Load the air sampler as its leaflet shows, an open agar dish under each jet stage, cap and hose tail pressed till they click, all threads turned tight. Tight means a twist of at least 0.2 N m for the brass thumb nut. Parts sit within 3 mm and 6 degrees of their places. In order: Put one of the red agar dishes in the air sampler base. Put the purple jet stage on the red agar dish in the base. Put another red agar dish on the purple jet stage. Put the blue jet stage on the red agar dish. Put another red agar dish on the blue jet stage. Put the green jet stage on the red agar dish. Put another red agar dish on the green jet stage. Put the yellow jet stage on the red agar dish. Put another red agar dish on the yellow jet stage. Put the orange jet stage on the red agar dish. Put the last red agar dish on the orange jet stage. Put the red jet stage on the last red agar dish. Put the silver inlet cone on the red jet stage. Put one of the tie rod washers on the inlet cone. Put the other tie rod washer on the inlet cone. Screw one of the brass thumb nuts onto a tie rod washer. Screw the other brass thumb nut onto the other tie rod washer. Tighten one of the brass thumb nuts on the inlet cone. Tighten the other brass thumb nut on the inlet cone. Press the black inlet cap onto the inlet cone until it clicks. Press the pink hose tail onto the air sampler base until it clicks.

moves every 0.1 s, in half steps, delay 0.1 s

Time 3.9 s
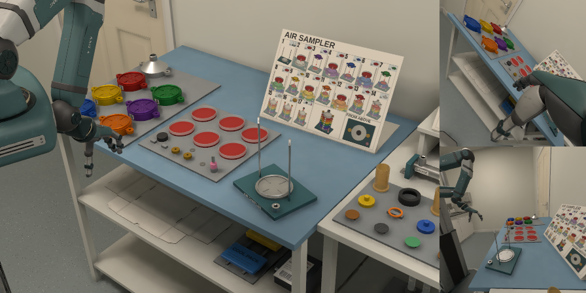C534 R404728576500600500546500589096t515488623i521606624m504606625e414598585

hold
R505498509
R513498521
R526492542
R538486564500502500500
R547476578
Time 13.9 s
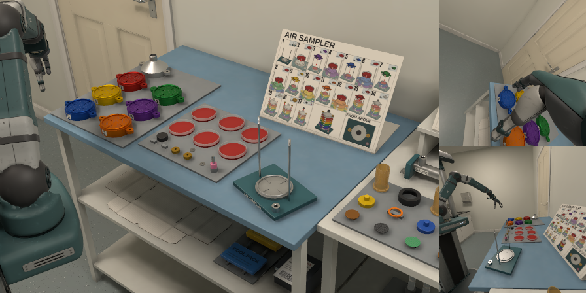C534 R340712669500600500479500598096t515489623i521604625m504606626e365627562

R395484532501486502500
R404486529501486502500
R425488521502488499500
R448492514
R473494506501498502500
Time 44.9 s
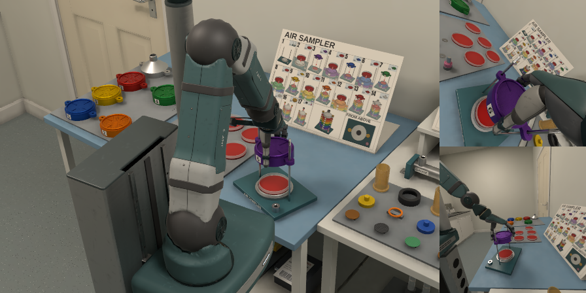C534 R517736586501600500539500592096t516497625i522613620m504612623e487618505

R498540501
R498540501
R498540501
R498540501
R498540501
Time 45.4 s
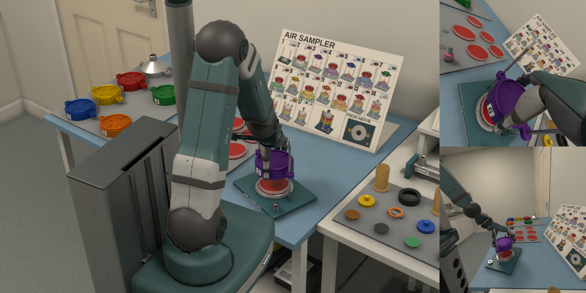C534 R517747586501600500539500592096t516497625i522613620m504612622e490622513

R498540501
R498538501
R498536501
R498534499
R498528501
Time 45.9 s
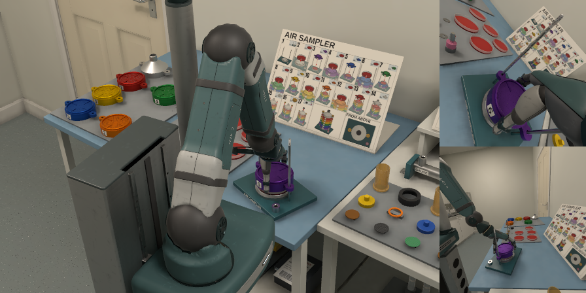C534 R517757586501600500539500592096t516497625i522613620m504612622e493628520

R500520500
hold
hold
R500500500
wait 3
Rt500534501i497479505m501487501
Rt500514502i499491503m501494501
Rt500499500i500501500m500501500
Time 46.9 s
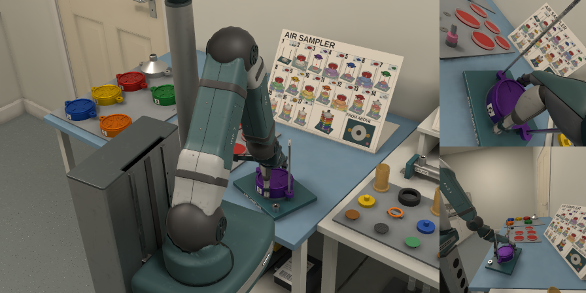C534 R517761586501600500539500592096t516496625i522614619m504613622e494629522

Rt500497499i500503498m500503498
Rt500497499i500504497m500505497
Rt500488495i500510491m500510492
Rt497481490i499510492m500506495
Rt499485492i499504497m500500499
R500498500i499496504
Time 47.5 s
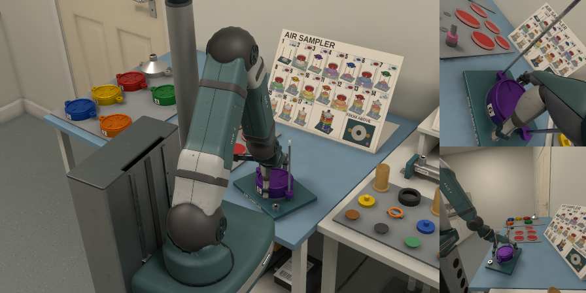C534 R517761586501600500539500592096t515480619i522625611m504622616e494629522

R500482500i500493506
R498460501
R498430499
R499404498
R499390498
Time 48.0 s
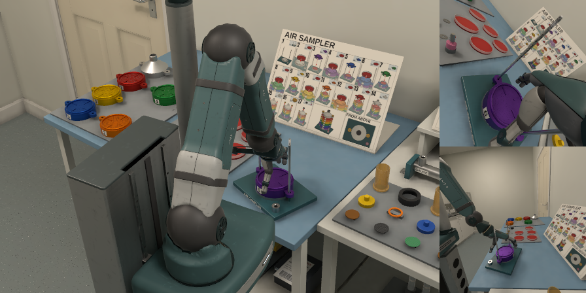C534 R517750586501600500538499592096t515475615i521618617m504618618e490622512

R500386500
R502386499
R506386500498502501500i500497502m500497502
R526394496498506501500t500510506i500488507m500489507
R551408491500512500500i500488507m500489507
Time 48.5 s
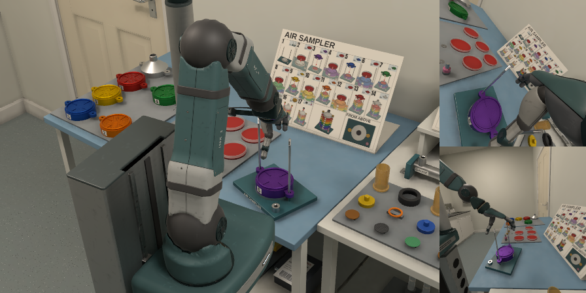C534 R518720586501600500539500592096t515476616i521616618m504617619e482613492

R579436486500518500500t500509506i500492505m500490505
R601464482500522500500t500506503i500496502
R611486481500524500500m500499501
R609496481500524500500t500513503i500491503m500495501
R590500481500518500500t501502501i500499500m500498500
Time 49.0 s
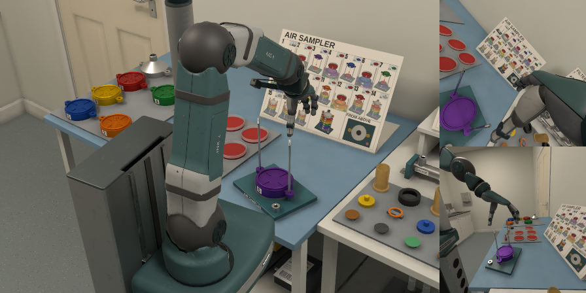C534 R540708582500600500555500583096t515488623i521605624m504606625e486614491

R566502484500514500500t501498500i500501500m499500500
R539502490t500495499m500502500
R517500495m500502500
hold
hold
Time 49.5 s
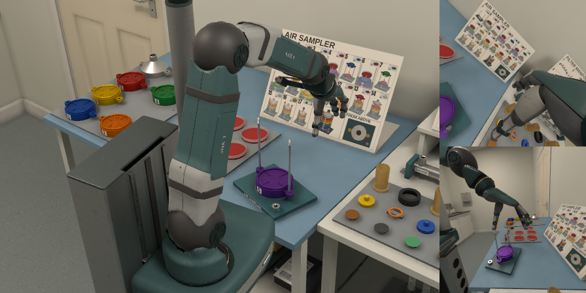C534 R552708579500600500562500578096t515488623i521604625m504605626e489614493

hold
B497500501
B492500502
B484500503
B476500504
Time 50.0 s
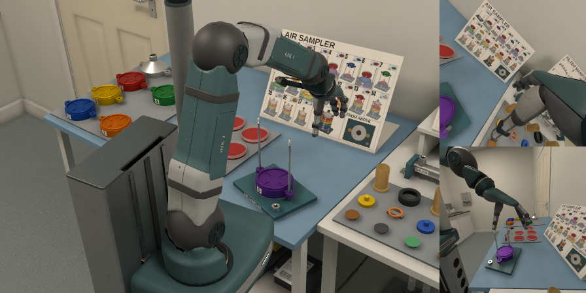C534 R550708581500600500562500579096t515489623i521604625m504605625e486614495

B469500505
B462500507
B456500508
B450500510
B445499511
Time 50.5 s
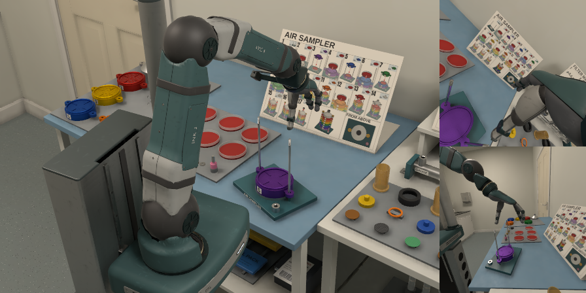C534 R532708592500600500560500580096t515489623i521604625m504605625e468614506

B440499512
B436499511
B432499512
B429499513
B427499513
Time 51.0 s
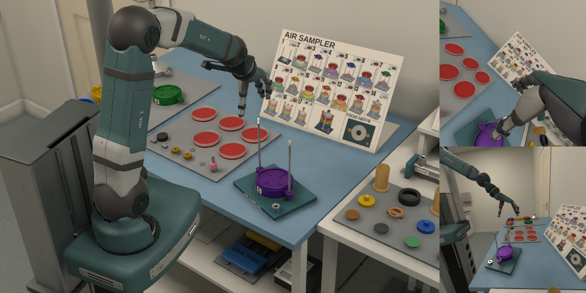C534 R498708612500600500556500583096t515489623i521604625m504605625e437614523

B425499513
B425499514
B426499514
B426499514
B428499514
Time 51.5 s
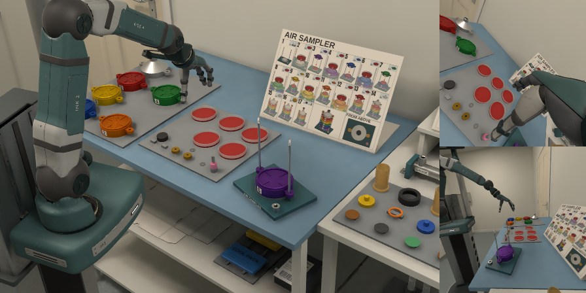C534 R457708633500600500552500586096t515489623i521604625m504605625e401614541

B430499513
B433499512
B437499511
B442499511
B447499510
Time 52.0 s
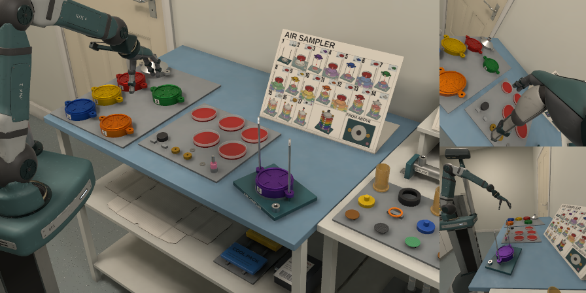C534 R419708650500600500548500588096t515489623i521604625m504605625e369614556

B452500508
B458500507
B464500507
B472500507
B479500504
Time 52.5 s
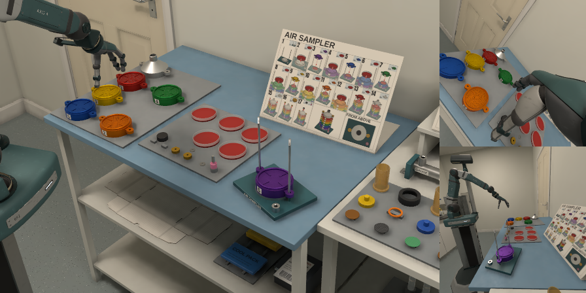C534 R395708660500600500545500589096t515489623i521604625m504605625e349614564

B486500503
hold
hold
hold
hold
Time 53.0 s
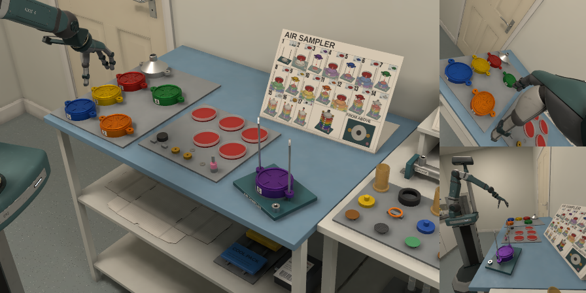C534 R390708662500600500545500589096t515489623i521604625m504605625e345614565

hold
hold
hold
R518508499500504500500
R541516498500506500500
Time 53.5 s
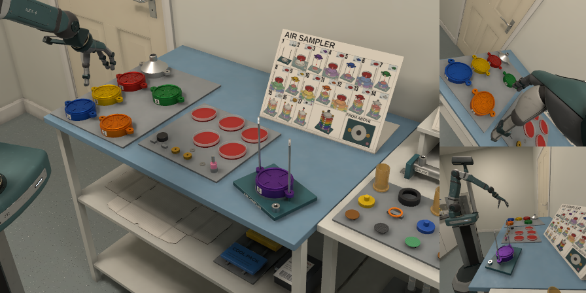C534 R390709662500600500545500589096t515489623i521604625m504605625e346615566

R566528497500512500500
R586534493500516500500
R596538492500516500500
R600540490499516498500
R601540490499516498500
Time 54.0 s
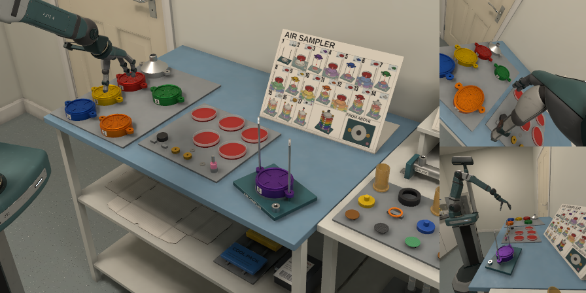C534 R409717661500600499555500583096t515489623i521604625m504605625e355619573

R601540490502516499500
R601540490502516499500
R601540490500516500500
R603540489500514500500
R601540490501514498500
